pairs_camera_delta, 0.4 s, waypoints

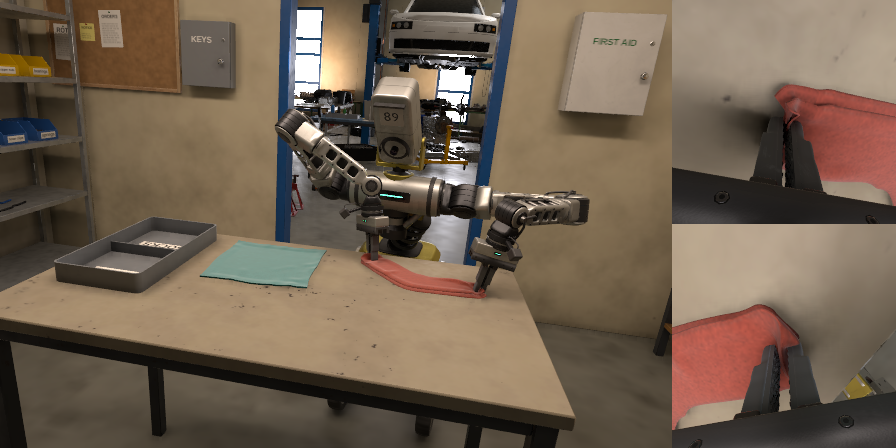R 109 95 1373, 2 99 13, -45 -10 89, 10. L 371 165 1198, -28 91 30, -95 -30 3, 5. Base. Camera 1318, 6 -96 -29

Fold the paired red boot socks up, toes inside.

R: position x=+2 y=+6 z=-5 rotation rx=-0.7 ry=+0.2 rz=-0.6 grip=-5 | L: position x=-1 y=+5 z=+1 rotation rx=+0.4 ry=+0.0 rz=+0.1 grip=+1 | base forward=+0 left=+0 turn_left=+0.0
